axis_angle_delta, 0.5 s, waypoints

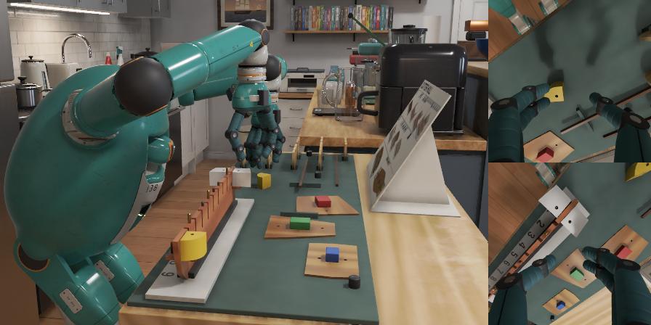R 429 -218 149, 1 0 -100, 67 75 0, 40, tips 0 -29 145, 12 28 147, -12 28 146. L 427 37 75, 0 0 -100, 55 83 0, 59, tips 0 39 146, 12 -38 147, -12 -37 146. Base. Camera 597 -1305 384, -16 96 -23, 99 17 0

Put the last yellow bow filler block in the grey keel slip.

right position: -0.3 8.5 -1.4; rotation: 0.02 0.00 -1.00 28.8; gripper: 4.2; thumb: 0.0 -0.1 0.0; index: 0.0 0.1 0.0; middle: 0.0 0.1 0.0
left position: -0.7 6.4 1.9; rotation: 0.00 0.00 -1.00 48.9; gripper: 7.5; thumb: 0.0 1.0 0.0; index: 0.0 -1.0 0.0; middle: 0.0 -1.0 0.0
base: 0.0 0.0 0.0
